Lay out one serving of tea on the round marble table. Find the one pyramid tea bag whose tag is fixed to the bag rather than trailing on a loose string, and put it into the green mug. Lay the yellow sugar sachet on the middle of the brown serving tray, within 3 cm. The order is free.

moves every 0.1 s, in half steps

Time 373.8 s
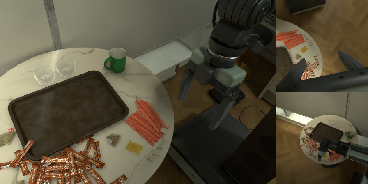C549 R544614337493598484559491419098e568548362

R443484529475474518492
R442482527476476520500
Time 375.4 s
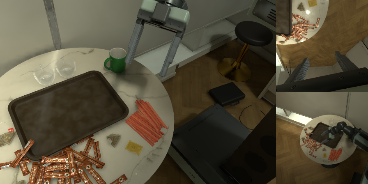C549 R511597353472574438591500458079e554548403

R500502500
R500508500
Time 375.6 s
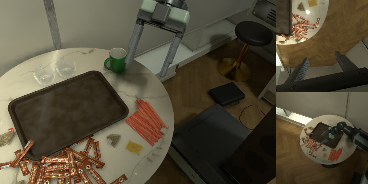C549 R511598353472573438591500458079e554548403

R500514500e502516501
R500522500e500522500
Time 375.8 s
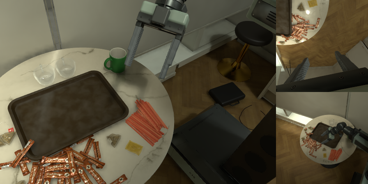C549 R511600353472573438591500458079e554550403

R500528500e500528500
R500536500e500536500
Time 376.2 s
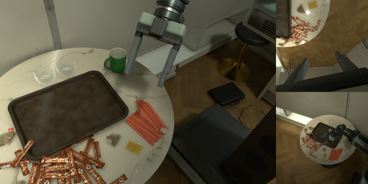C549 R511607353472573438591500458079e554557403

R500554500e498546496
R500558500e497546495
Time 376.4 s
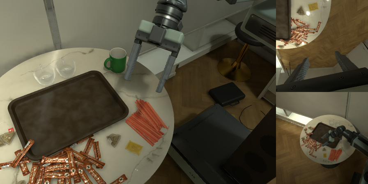C549 R511613353472574439591500458079e554562403

R500556500e498546496
R500552500e498546499
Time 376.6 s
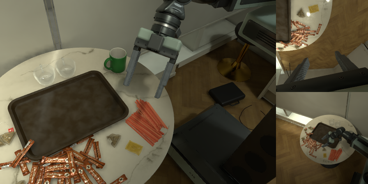C549 R511618353472575440591500458079e554567402

R502552501e500546500
R500552500e500546500
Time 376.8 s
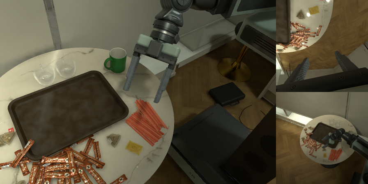C549 R511623353472575440591500458079e554572402

R500550500e500546500
R500554500e498546499
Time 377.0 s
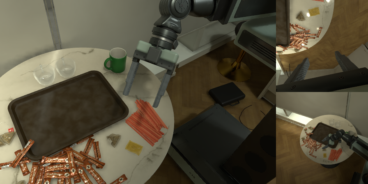C549 R511628353472574439591500458079e554577402

R500554500e498546499
R500550500e500546500
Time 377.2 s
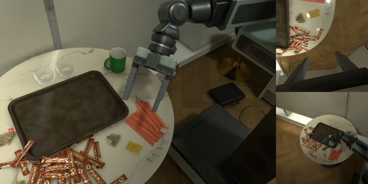C549 R511633353472575440591500458079e554582402

R500550500e502546501
R500552500e500546500
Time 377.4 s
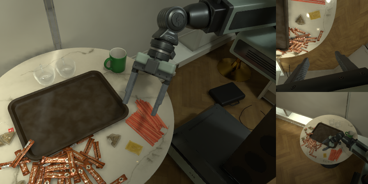C549 R511638353472574439591500458079e554587402

R500552500e498546499
R500552500e500546500
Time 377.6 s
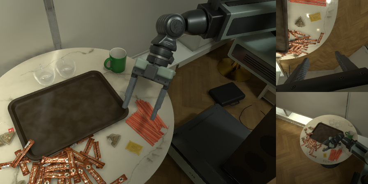C549 R511643353472575439591500458079e554592402

R499554502e498546499
R500550500e500546500
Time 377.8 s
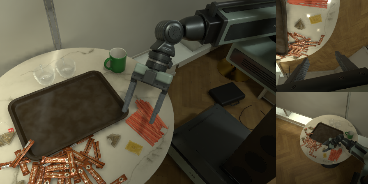C549 R511648353472575440591500458079e553597402

R502550501e502546501
R502550501e500546500
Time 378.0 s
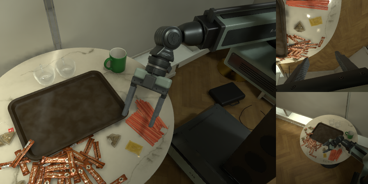C549 R511653353472574439591500458079e554602403

R500552500e498546499
R500552500e498546499
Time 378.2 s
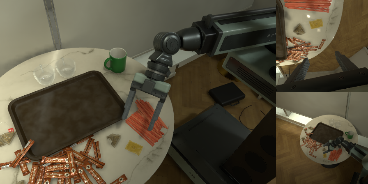C549 R511658353472574439591500458079e554607403

R500554500e498546499
R500552500e498546499
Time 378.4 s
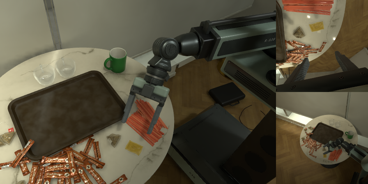C549 R511663353472575440591500458079e554612402

R500552500e498546499
R500552500e498546499
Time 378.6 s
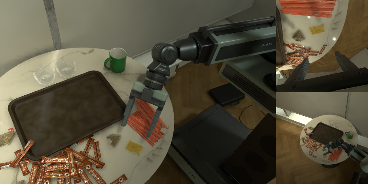C549 R511668353472575440591500458079e554617402

R500552500e498546499
R500550500e500546500
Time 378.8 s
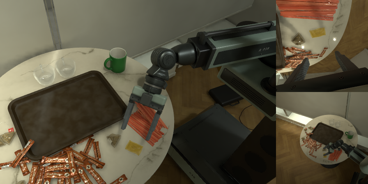C549 R511673353472575440591500458079e554622402

R500552500e498546499
R499550502e500546500
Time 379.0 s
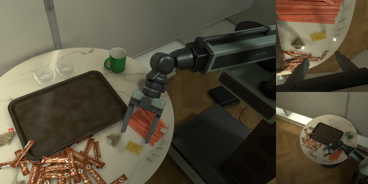C549 R511678353472575440591500458079e554627402

R500550500e500546500
R500550500e500546500
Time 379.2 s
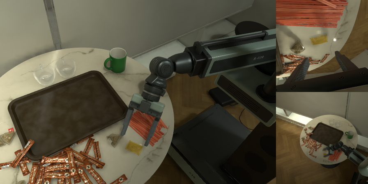C549 R511683353472574439591500458079e554632403

R500544500e502546501
R500536500e503542505
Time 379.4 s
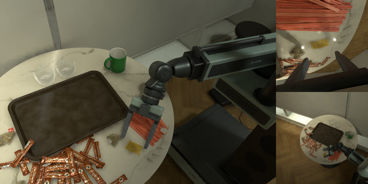C549 R511687353472574439591500458079e554637403

R500528500e502532504
R499520502e500520500
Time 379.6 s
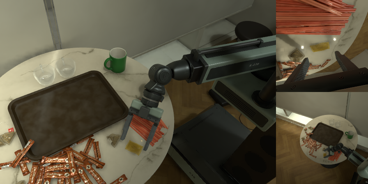C549 R511690353472573438591500458079e554641403

R499512502e500512500
hold
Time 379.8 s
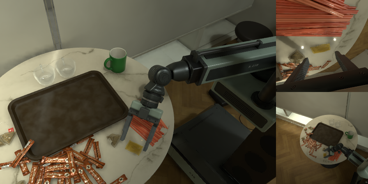C549 R511691353472573438591500458079e554642403

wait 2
R502502501501500498500
R503506503504500498500
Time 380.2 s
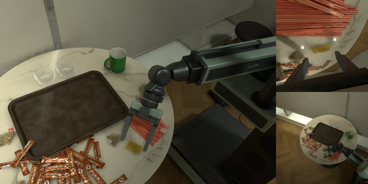C549 R511691353472574439591500458079e554642403

R503510503507500498500
R504512501507500498500
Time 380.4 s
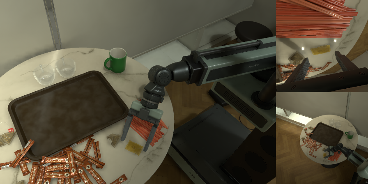C549 R512692354472575440591500458079e554642402

R503512500508500496500
R502512501508500496500
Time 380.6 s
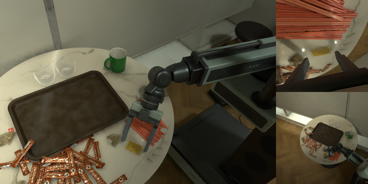C549 R512694354473577442591500458079e554642401

R502512501508500496500
R500512500508500496500
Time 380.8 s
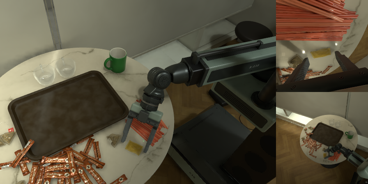C549 R512695354474579444591500458079e553642400

R500510500505500497500
R500508500505500497500
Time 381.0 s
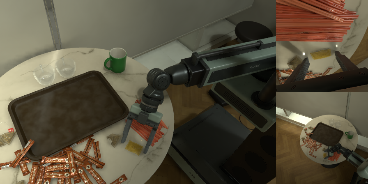C549 R512696354475581446591500458079e552642399

R500506500504500498500
R500506500504500498500
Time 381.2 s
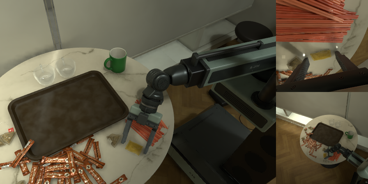C549 R512697354476582447591500458079e552642398

R500504500504500498500
R500500500500500500500
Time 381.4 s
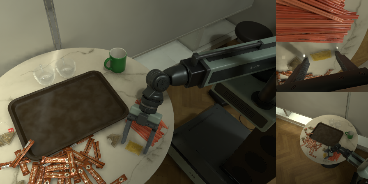C549 R512697354476582448591500458079e551642398

hold
hold
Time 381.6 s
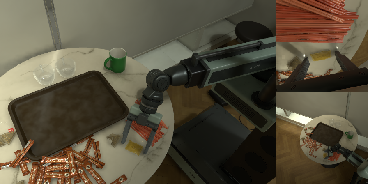C549 R512697354476582448591500458079e552642398

hold
hold
hold
R500500500500500500478
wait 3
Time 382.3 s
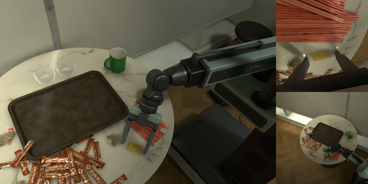C549 R512697354476582448591500458079e552642398

hold
R499500502500500500483
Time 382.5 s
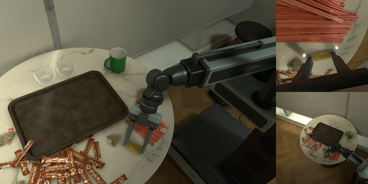C549 R512697354476582448591500458057e552642398

hold
hold
